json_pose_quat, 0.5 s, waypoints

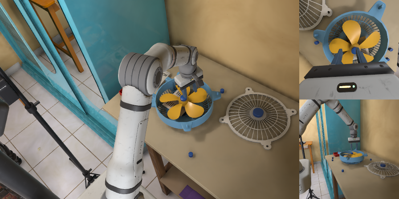R 598 180 138, 1 0 -100, -96 27 -1, 42. Camera 20 -334 1095, 36 51 -78, 68 -72 -16
{"arm": {"position": [0.598, 0.180, 0.138], "rotation": [0.007, -0.602, 0.798, -0.002], "gripper": 0.042}}

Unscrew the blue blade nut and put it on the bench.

{"arm": {"position": [0.581, 0.208, 0.137], "rotation": [0.004, -0.557, 0.831, 0.002]}}
